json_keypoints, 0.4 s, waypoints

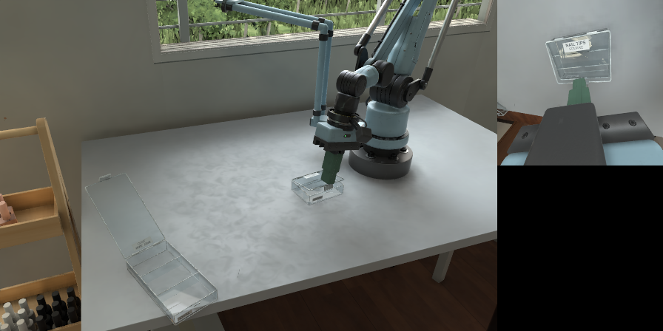R 219 -75 61, 21 -7 -98, -79 57 -21, 0. Camera 1037 133 575, -77 -39 -51, -45 89 0
{"arm": {"points": [194.1, -66.0, 178.3, 227.2, -80.5, 63.4, 211.3, -69.1, 59.1]}}

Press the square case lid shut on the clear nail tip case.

{"arm": {"points": [196.6, -62.9, 164.2, 229.9, -76.9, 49.4, 213.9, -65.5, 45.1]}}
